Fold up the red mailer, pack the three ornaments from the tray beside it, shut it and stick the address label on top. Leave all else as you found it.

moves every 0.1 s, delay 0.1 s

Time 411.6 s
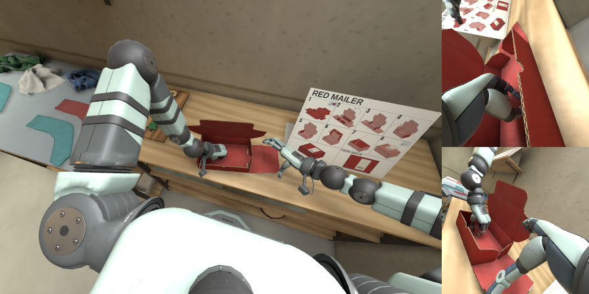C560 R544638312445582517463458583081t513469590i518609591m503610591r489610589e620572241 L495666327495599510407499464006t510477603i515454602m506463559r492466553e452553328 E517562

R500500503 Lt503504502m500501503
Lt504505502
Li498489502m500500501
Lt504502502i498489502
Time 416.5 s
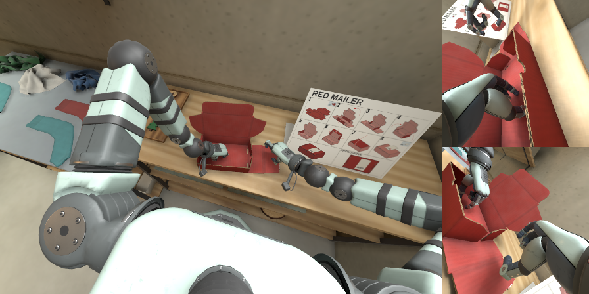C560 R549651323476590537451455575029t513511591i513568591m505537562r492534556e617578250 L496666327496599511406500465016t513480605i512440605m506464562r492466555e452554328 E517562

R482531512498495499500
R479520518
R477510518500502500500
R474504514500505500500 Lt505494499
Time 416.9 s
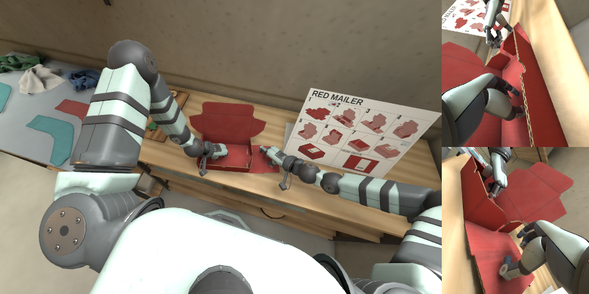C560 R545663326475591531444460573029t513511591i513568591m505537562r492534556e611584259 L496666327496599511406500465016t513481605i512441605m506464562r492466555e452553328 E518562

R469500506500509500500e486515514 Li500503500
R465500499500512500500 Li501503500
R466499502500513499500
R469499511500513499500 Li501503500
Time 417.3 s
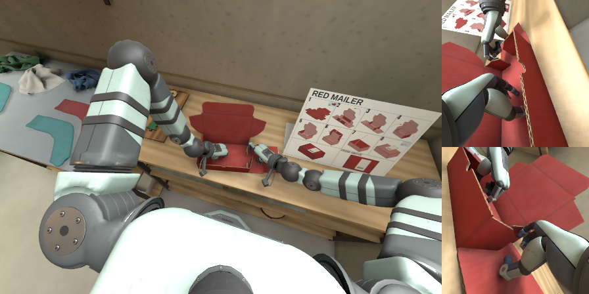C560 R533664329478592534454460579029t513511591i513568591m505537562r492534556e605590266 L496666327496599511406500465016t513481605i512441606m506464562r492466555e452553328 E518562

R474500517500512500500
R481501519500510500500 Li501504499
R490500513500506500500i500501501 Lt504493499
R497500503
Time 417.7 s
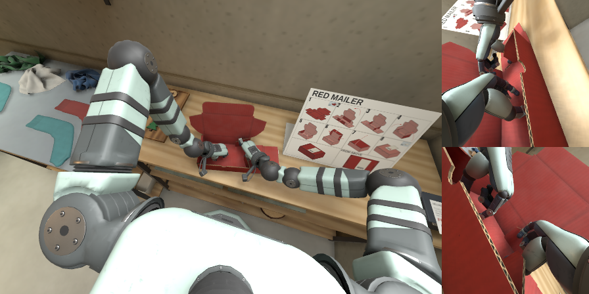C560 R523664335485592537468460586029t513511591i513567591m505537562r492534556e596595274 L496666327497599511407501465016t513481605i513441606m506464562r492466555e452554328 E518562

R507499492500496500500
R516499484500491500500i499503500e520492485
R527500481500488500500e527488478 Li500505500
R533500483500486500500i500502500e527483477
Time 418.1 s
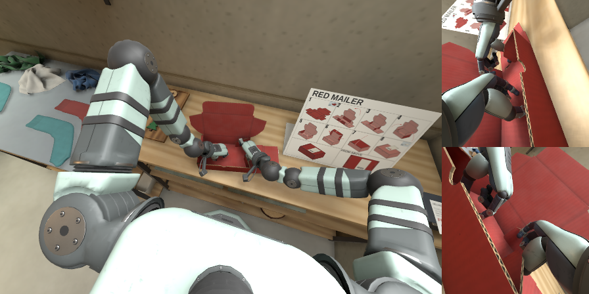C561 R525664333483592537464460584029t513511591i513568592m505537562r492534556e599594272 L496666327496599511407500464016t513480604i513440605m506464562r492466555e453553328 E518562

R533496485500484500500i500500499e525479478
R530493486500484500500i500499500 Lt504493499
R527491486500484500500
R523491487499485499500
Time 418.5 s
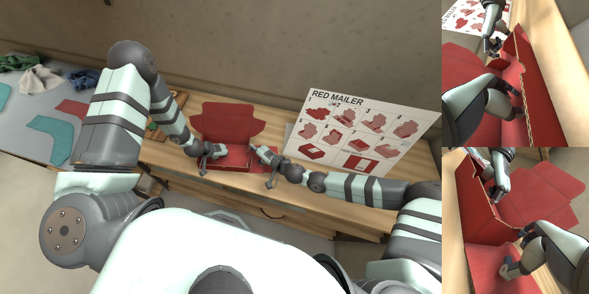C560 R537662326476591533447460574030t513511591i513569591m505537562r492534556e609586262 L496666327497599511407501465016t513481605i512441606m506464562r492466555e452553328 E517562

R516496492498485495500
R509501496497486491500 Li501505499
R505504499496486489500
R505505498495486488500 Lt504492499
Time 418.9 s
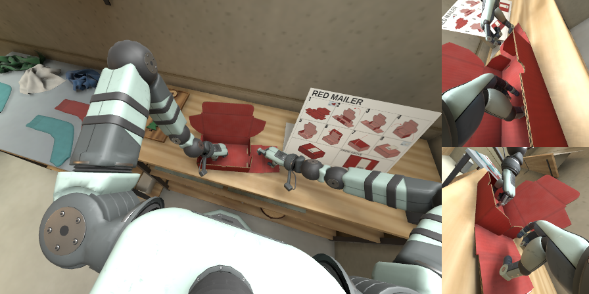C560 R545660322476594525429465562029t513511591i513568592m505537562r492534556e612577260 L496666327497599511407501465016t513481605i512441605m506464562r492466555e452554328 E517562

R505505498495486488500
R504504497496486489500
R498502492499485491500
R490502488502484494500 Lt503492499
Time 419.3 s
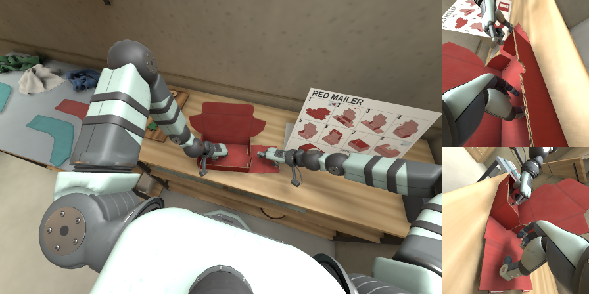C560 R547663320487598515414482547029t513511591i513568592m505537562r492534556e609570266 L496666327496599511407500464016t513481605i512441605m506464562r492466555e452553328 E517562

R481501492501483498500e491499512
R475500500499484500500 Li501505499
R471500507496486501500 Lt503491499i502505499
R469501509493489501500
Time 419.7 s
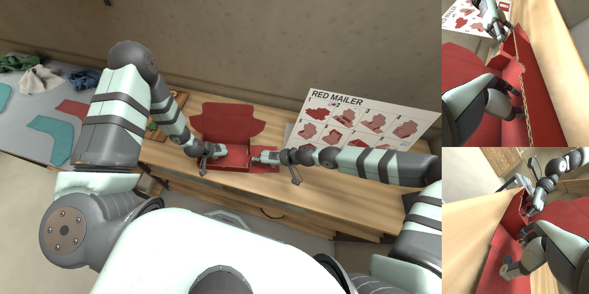C560 R541663317489598513404486525029t513511591i513568592m505537562r492534556e604569272 L496666327496599511407500464016t513481605i512441605m506464562r492466555e452554328 E518562

R469500503493493501500
R471500494494496501500 Li501503500
R476500486496498500500
R481500484i500500499 Lt503493499i500503500
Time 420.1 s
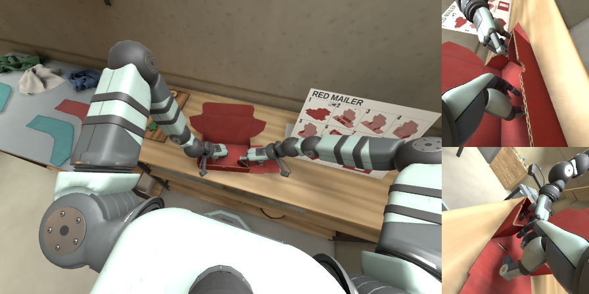C561 R528663318486599503402486515029t513511591i513568592m505537562r492534556e595570280 L496666327496599511407500464014t513479604i513443605m506464562r492466555e453554328 E518562

R489500490
R498500498 Li500502500
R510500509i500501500 Lt503493499
R521499518 Li500501500
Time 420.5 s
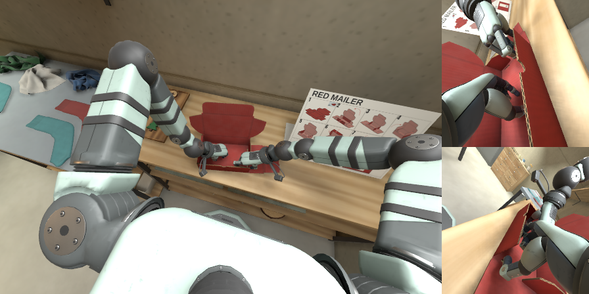C560 R523663314486599501402486515029t513511591i513568591m505537562r492534556e594570281 L496666327496599511407500464014t513479604i513443605m506464562r492466555e453554328 E517562

R532498517
R539495511500502500500 Lt503494499
R539490505500505500500e522493481
R533486500500506500500 Li500500501
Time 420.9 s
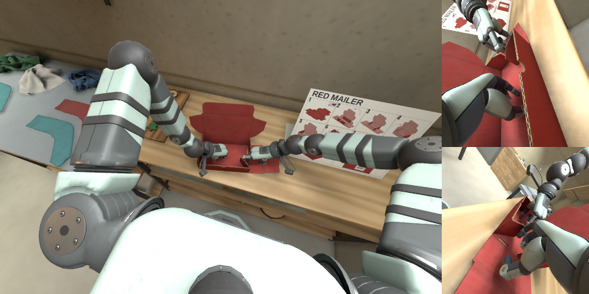C560 R535662320486599501402486516029t513511591i513568591m505537562r492534556e597568278 L496666327496599511407500464014t513479604i513443605m506464562r492466555e453554328 E518562

R519490499500504500500
R506497500
Li500498500
Li500497500
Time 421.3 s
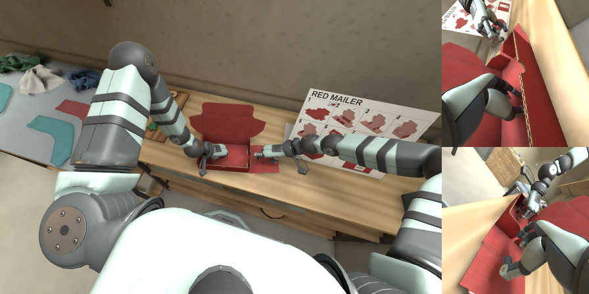C560 R544659320486599502403486521029t513511591i513568591m505537562r492534556e603566273 L496667327497599511407501464013t513480604i513444605m506464562r492466555e452554328 E517562

hold
R500500500 Li499497501
Lt502495500
R500500500
Lt503496500i500496501
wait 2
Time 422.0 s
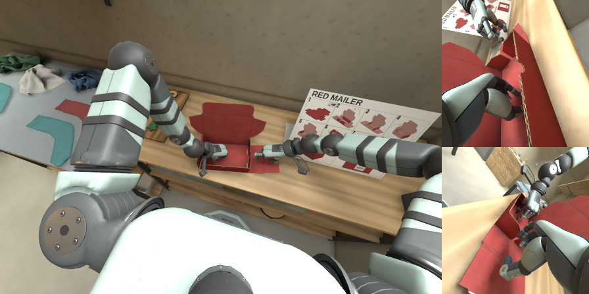C560 R544659320486599502403486521029t513511591i513568591m505537562r492534556e603566273 L496667327496599511407500464013t512479604i513443605m506464562r492466555e452554328 E517562

R512497503505500503500 Li500496501
R523495505511501506500 Lt503497500i500495501
R530497505512501509500
R529501504510501511500 Li499495501
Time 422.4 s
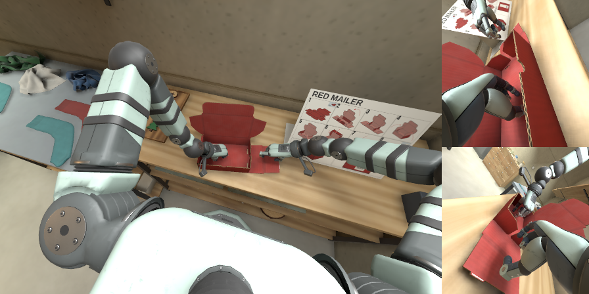C560 R551657321481597512404479520029t513511591i513568591m505537562r492534556e606567269 L496667327496599511407501464013t513479604i513443605m506464562r492466555e452554328 E518562

R526508502507501514500 Lt502498500
R520515500505500515500 Li499494501
R511521499503500513500
R503522500502500510500 Lt503499500i500493501
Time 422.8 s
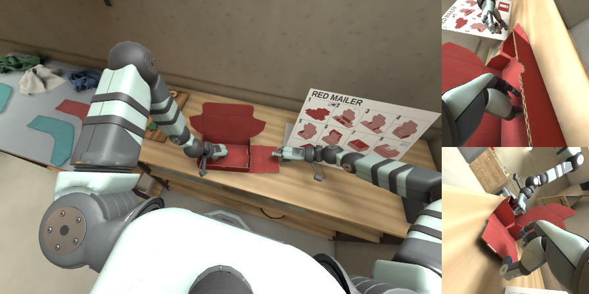C560 R560661322463590521411459518029t513511591i513568591m505537562r492534556e611577262 L496667327496599511407500464013t512479604i513443605m506464562r492466555e452554328 E518562

R499515500
hold
Li499492501
R499501500 Lt502499500
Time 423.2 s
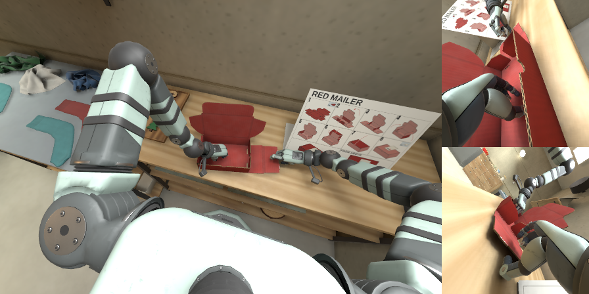C560 R560666322457587523413453517029t513511591i513568591m505537562r492534556e610585261 L496667327496599511407501464013t513479604i513443605m506464562r492466555e452554328 E517562

Li499492501
Lt502500500
R493501501 Li499491501
R486503501
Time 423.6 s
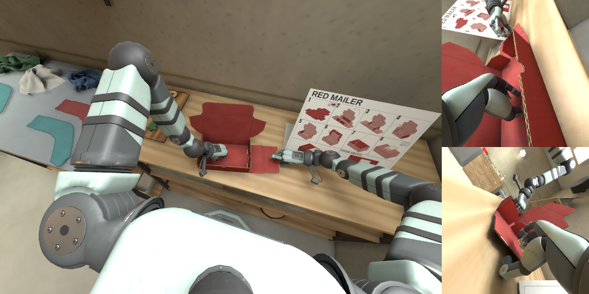C560 R560667322457587523413453517029t513511591i513568591m505537562r492534556e610586261 L496667327496599511407501464013t513479604i513443605m506464562r492466555e452554328 E518562

R483503501
R484500501 Li500490501
R488493501 Lt503501501
R493486500
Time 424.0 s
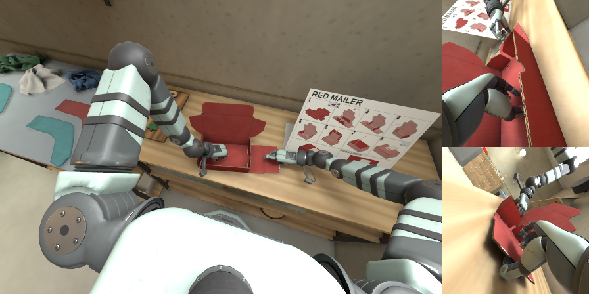C560 R553667322457587522413453517029t513511591i513568591m505537562r492534556e608586263 L496667327497599511407501464013t513479604i513443605m506464562r492466555e452554328 E517562

R495479500500500501500 Li499490502
R492476501500500502500
R488474502501500503500e505489496 Lt502502501i499489502
R485474502501500503500e505491495
